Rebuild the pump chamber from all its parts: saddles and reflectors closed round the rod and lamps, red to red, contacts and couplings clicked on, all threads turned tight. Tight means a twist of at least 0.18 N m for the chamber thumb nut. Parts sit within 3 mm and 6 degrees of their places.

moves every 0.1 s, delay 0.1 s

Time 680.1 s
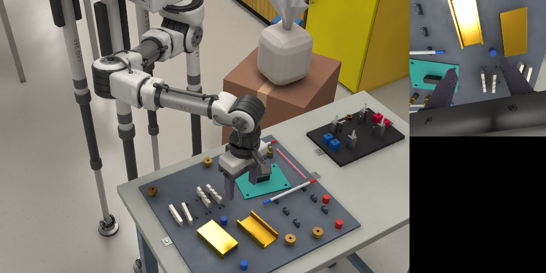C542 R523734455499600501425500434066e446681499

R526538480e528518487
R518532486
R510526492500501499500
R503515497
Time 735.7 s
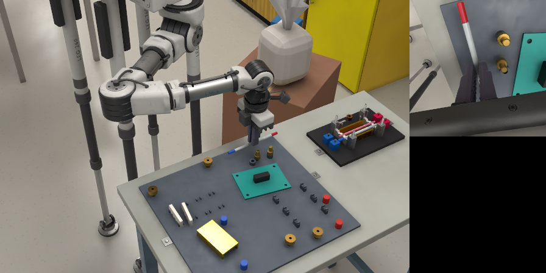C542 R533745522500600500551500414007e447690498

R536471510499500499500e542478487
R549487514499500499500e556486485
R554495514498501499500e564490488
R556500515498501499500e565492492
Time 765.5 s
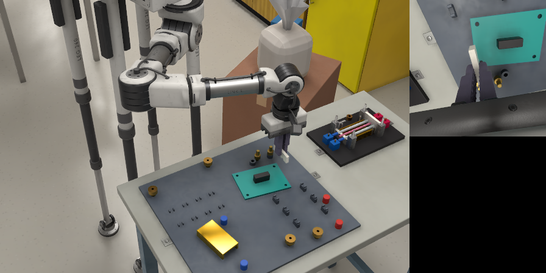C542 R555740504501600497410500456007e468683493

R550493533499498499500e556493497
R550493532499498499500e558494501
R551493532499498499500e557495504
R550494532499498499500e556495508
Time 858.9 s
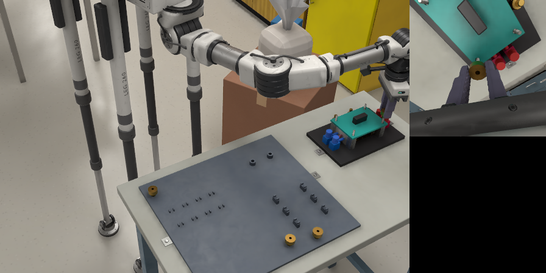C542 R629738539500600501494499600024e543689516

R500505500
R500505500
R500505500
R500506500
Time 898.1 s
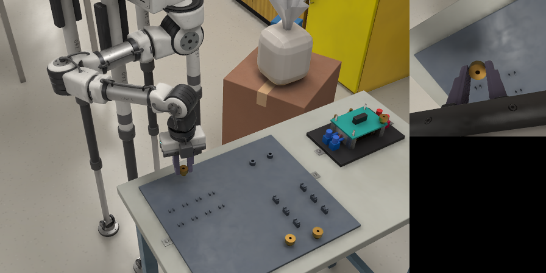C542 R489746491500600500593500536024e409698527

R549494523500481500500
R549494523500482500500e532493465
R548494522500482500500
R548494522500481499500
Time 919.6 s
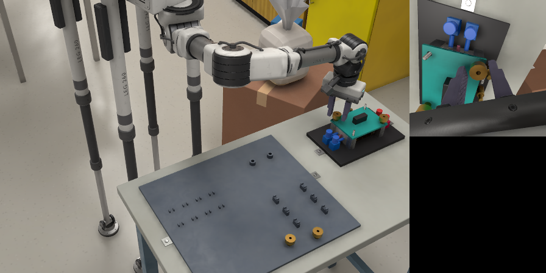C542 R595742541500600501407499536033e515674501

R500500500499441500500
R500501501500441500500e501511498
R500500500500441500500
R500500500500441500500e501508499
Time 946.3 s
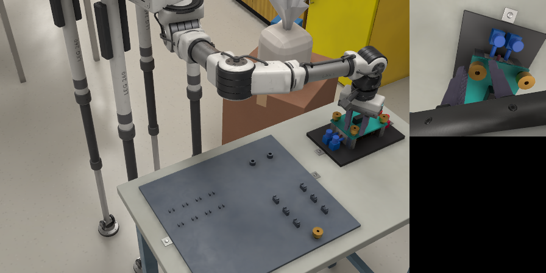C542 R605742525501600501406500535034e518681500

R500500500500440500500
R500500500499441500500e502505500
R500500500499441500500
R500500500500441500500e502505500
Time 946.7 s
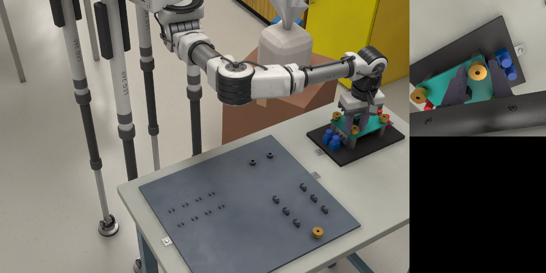C542 R605742525501600501411501454034e518684500

R500500500500441500500
R500500500500441500500e501503500
R500500500499440500500
R500500500499440500500e501503500
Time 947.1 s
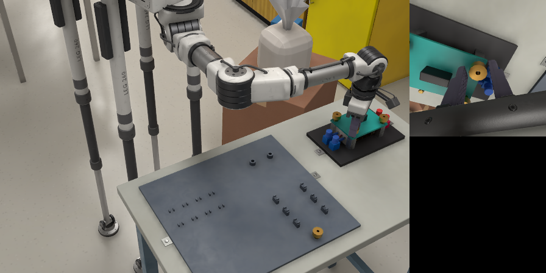C542 R605742525500600501474501403034e518686500

R500500500500441500500
R500501500500441500500e501503500
R500501500499441500500
R500500500499440500500
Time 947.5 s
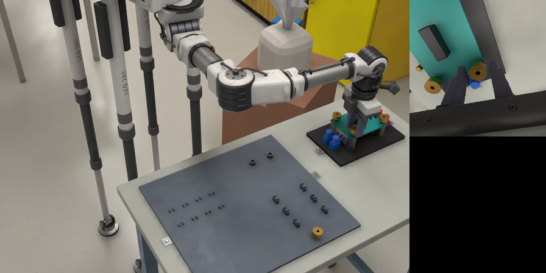C542 R605742525500600501554501416034e518687500

R500500500500440500500e501504500
R500500500500441500500
R500500500499441500500e500500500
R500500500499441500500
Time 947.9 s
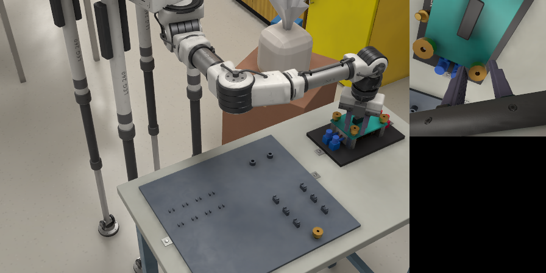C542 R605742525500600501599500484034e518689500

R500500500499441500500e500500500
R500500500500441500500
R500500500500440500500
R500500500500440500500e501504500
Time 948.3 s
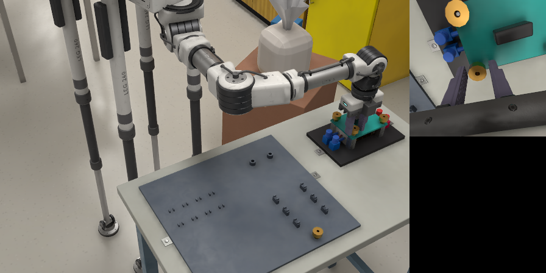C542 R605742525501600500578499562034e518691499

R500500500499441500486
R500500500499441500500e500499500
R500500500500445500500
R500500500500464500500
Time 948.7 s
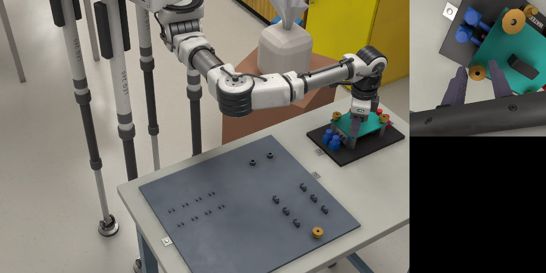C542 R605742525501600500506500600025e518691499

R500500500500485500500
hold
hold
hold
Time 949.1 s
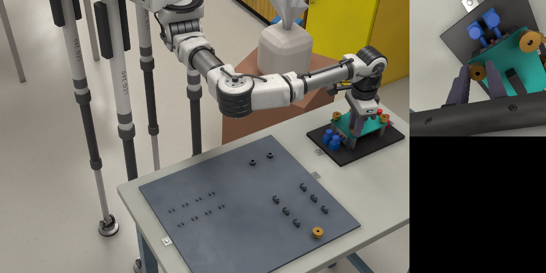C542 R605742525501600500484500599025e518691499

hold
R500500500500523500490e499496500
R500500500500546500500
R500500500501559500500e500498500
R500500500501559500500
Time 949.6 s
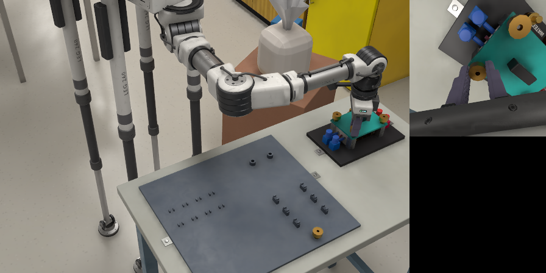C542 R605742525501600500535500594024e518691499

R500500500500559500500e499495500
R500500500500560500500
R500500500500560500500e499497500
R500500500500559500500
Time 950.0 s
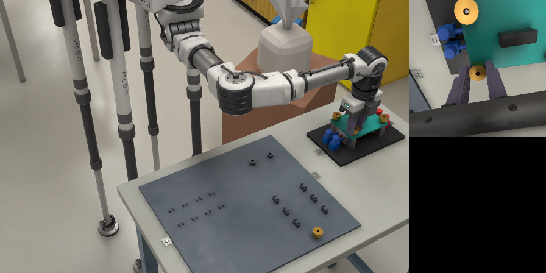C542 R605742525500600500593500537024e518689500

R500500500500559500500e499496500
R500500500500560499500
R500500500500560499500e499494500
R500500500500559499500
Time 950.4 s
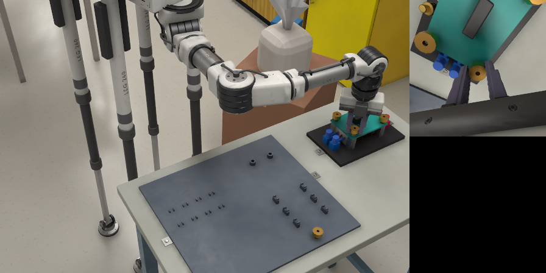C542 R605742525500600500590500456024e518688500

R500500500500559500500e499496500
R500500500500560500500
R500500500500560499500e499495500
R500500500500559499500
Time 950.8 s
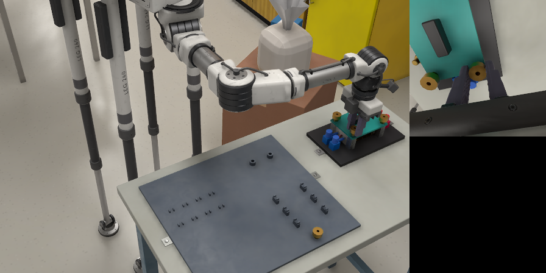C542 R605742525500600500527500404024e518687500

R500500500501559500500e498493500
R500500500501559500500
R500500500500560500500
R500500500500560500500e498495500
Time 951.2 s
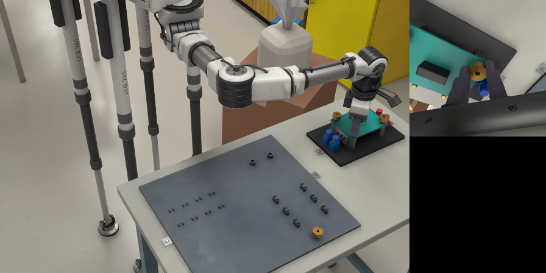C542 R605742525500600501447500415024e518685500

R500500500501560500500
R500500500500559499500e498494500
R500500500500559499500
R500500500500559500500e499492501
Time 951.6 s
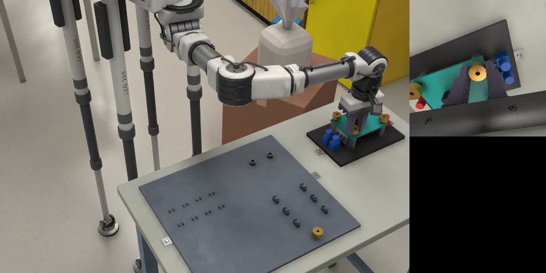C542 R605742525500600500402500482024e518683500

R500500500501560499500
R500500500500560499510e499491501
R500500500500559500509
R500500500500555500500e501491502
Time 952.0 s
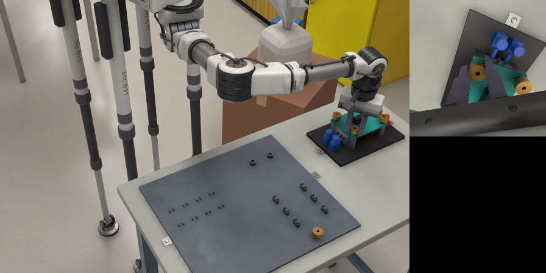C542 R605743525500600501421500561031e518680501

R500499500500536499500
R500499500500515499500
hold
hold
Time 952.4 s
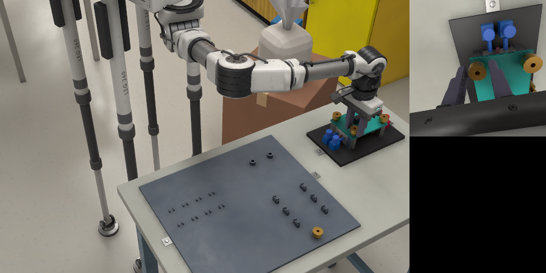C542 R605742525501600501444500583033e517678501

hold
hold
R500500500500477500500
R500500500500454500500e501506499
R500501500500442500500
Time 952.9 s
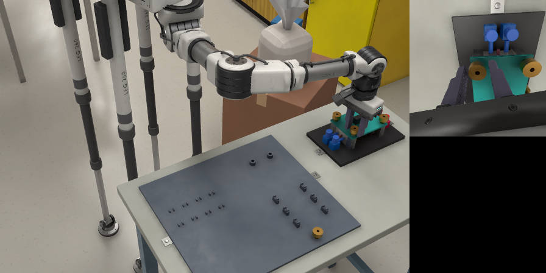C542 R605742525501600501422500562033e517680500

R500500500499441500500e500506499
R500500500499440500500
R500500500499440500500e502505500
R500500500500441501500
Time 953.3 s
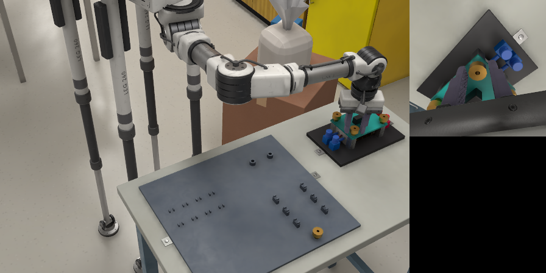C542 R605742525501600501401501484033e518683500

R500500500500441500500e502505500
R500500500500441500500
R500500500499440500500e501503500
R500500500499440500500
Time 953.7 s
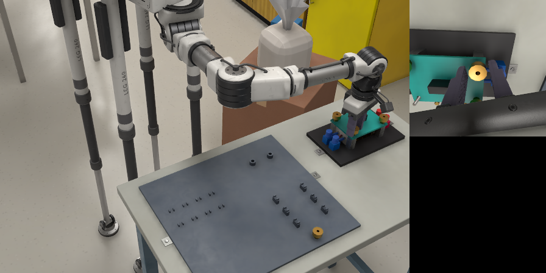C542 R605742525500600501446501416033e518685500

R500500500500441500500e501504500
R500500500500441500500
R500500500500441500500e501503500
R500500500499440500500
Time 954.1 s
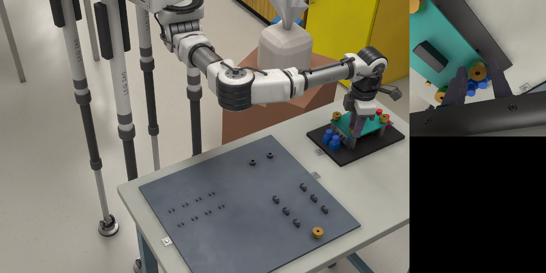C542 R605742525500600501526501403033e518687500

R500500500499441500500e501503500
R500500500499441500500
R500500500500441500500e500501500
R500500500500440500500
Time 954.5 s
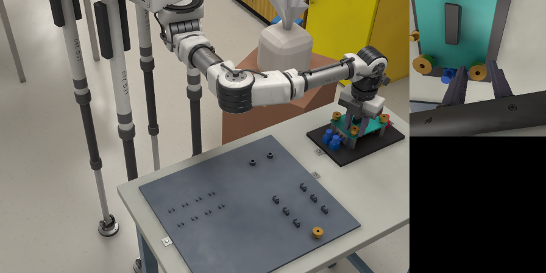C542 R605742525500600501589500454033e518689500

R500500500499440500500
R500500500499441500500e501503500
R500501500500441501500
R500500500500441500500e500500500
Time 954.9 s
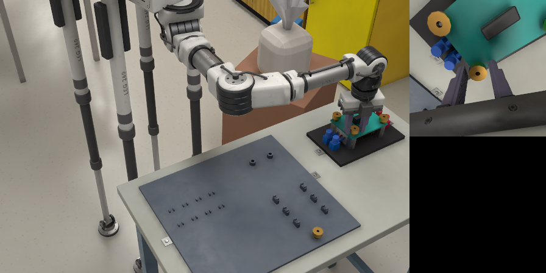C542 R605742525500600500594500535033e518690500

R500500500500440500500
R500499500499440500500e500501500
R500500500500441500482
R500500500500441500500e500500500
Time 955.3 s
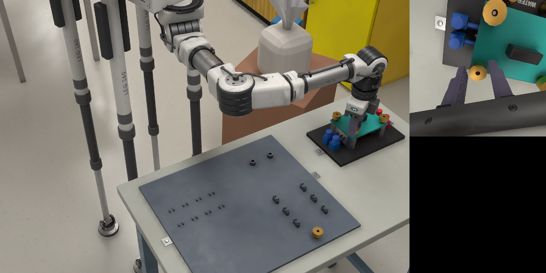C542 R605742525500600500537500593033e518691500

R500501500500445500500
R500500500500464500500
R500500500500485500500
hold
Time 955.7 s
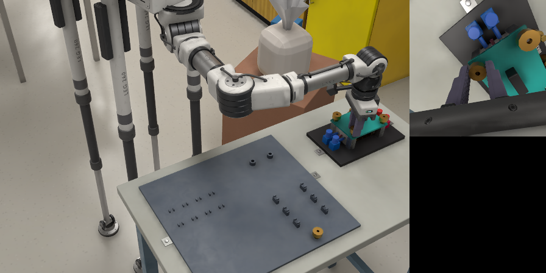C542 R605742525500600501485500599025e518691499

hold
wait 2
R500500500500523500500e500497500
R500500500500546500500
R500500500500558500500e500498500
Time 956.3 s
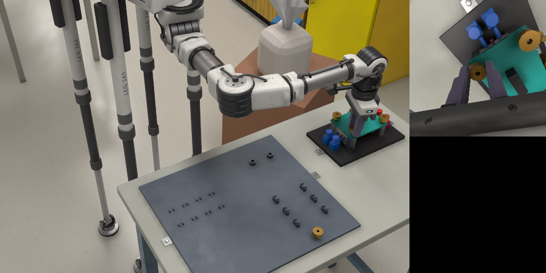C542 R605742525500600500505500600025e518691499

R500500500500559500500e499496500
R500500500500560500500
R500500500500560500500e499496500
R500500500500559499500
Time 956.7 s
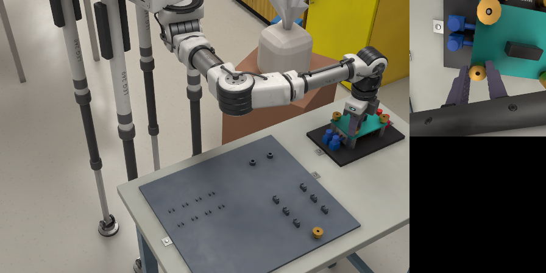C542 R605742525500600500577500564025e518690500

R500500500500559500500
R500500500500560500500e499497500
R500500500500560500500
R500500500500560500500e499496500
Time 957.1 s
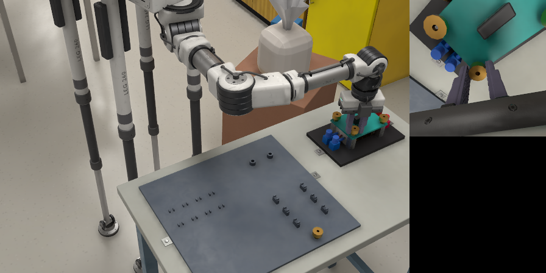C542 R605742525500600500599500486025e519689500

R500500500500559499500
R500500500500559499500e500497500
R500500500501559499500e500496500
R500500500500560499500
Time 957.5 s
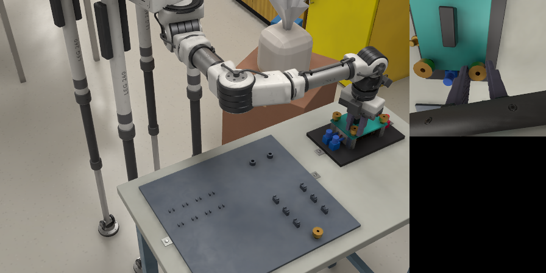C542 R605743525500600500556500417025e518688500

R500500500500560499500e499495500
R500500500500559500500
R500500500500559500500e498494500
R500500500500560500500
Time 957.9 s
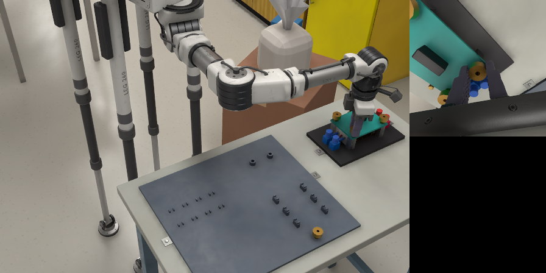C542 R605743525500600501476501403025e518686500

R500500500500560500500e498494500
R500500500501559499500
R500500500500559499500e498493500
R500500500500560499500
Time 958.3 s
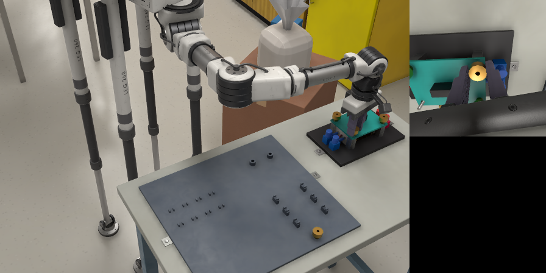C542 R605743525500600501412500452025e518684500

R500500500501560499500e500492501
R500500500501559499500
R500500500501559499510e499491501
R500500500500559499508
